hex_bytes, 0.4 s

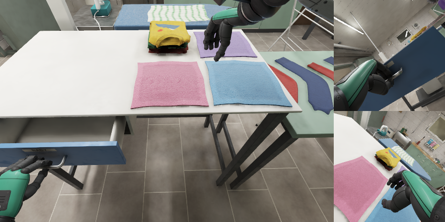R 135 244 437, -10 99 5, -26 -8 96, 43, tips 15 18 124, 21 76 125, 4 75 126, -13 76 122, -28 78 110. L -349 454 175, -1 64 77, -1 77 -64, 0, tips 16 -42 122, 23 -52 124, 5 -52 122, -13 -52 121, -28 -56 109. Base. Head 0 42. Camera 1283, 0 76 64, 100 0 0

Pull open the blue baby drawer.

8008008008008008008D68008008008008008008008008008008008008008008008018147E9800800800FFF800800800800800800800800800800800800800800800800800800800800
